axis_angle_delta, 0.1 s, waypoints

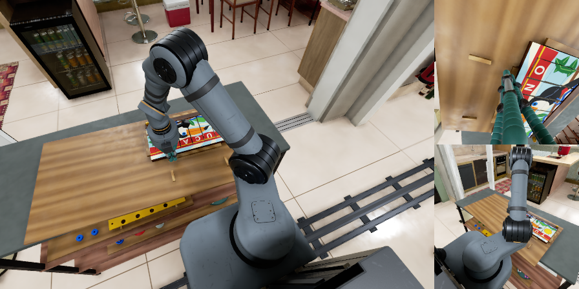R 475 141 42, 0 0 -100, 56 83 0, 3. Base. Camera 6 141 767, 52 -22 -82, -39 -92 0

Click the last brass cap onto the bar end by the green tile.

position: 0.4 -0.1 -0.7; rotation: 0.54 -0.82 -0.18 0.2; gripper: 0.6
base: 0.0 0.0 0.0
